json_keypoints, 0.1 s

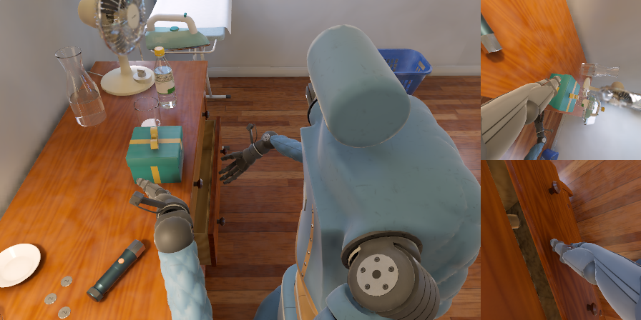R 383 -500 196, 89 45 -7, 8 -31 -95, 17, tips 71 88 86, 30 117 116, 6 124 124, -19 117 118. L 470 -88 613, -18 -96 23, -56 29 78, 28, tips 58 -103 74, 33 -143 96, 6 -153 101, -22 -146 95. Camera 312 503 1184, 0 -73 -69, -100 1 0
{"right": {"points": [276.1, -553.3, 204.9, 381.6, -494.0, 213.4, 384.5, -505.3, 178.7], "thumb": [71.2, 87.6, 85.7], "index": [30.3, 117.1, 116.2], "middle": [5.6, 124.2, 123.8], "ring": [-18.9, 116.7, 117.9]}, "left": {"points": [491.3, 27.1, 585.5, 456.6, -80.8, 631.6, 483.6, -94.7, 594.3], "thumb": [57.5, -103.2, 73.5], "index": [33.3, -142.5, 96.5], "middle": [5.6, -153.1, 101.3], "ring": [-22.1, -146.1, 95.1]}}

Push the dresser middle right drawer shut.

{"right": {"points": [310.9, -553.0, 204.3, 416.2, -493.3, 213.7, 419.3, -504.4, 179.6], "thumb": [71.1, 87.3, 86.3], "index": [30.2, 116.7, 116.4], "ring": [-18.5, 115.9, 117.8]}, "left": {"points": [491.7, 27.2, 585.6, 457.1, -80.8, 631.6, 483.9, -94.6, 594.6], "thumb": [58.3, -103.0, 73.5], "index": [33.5, -143.1, 96.0], "middle": [5.6, -152.4, 102.0], "ring": [-21.9, -145.6, 95.9]}}
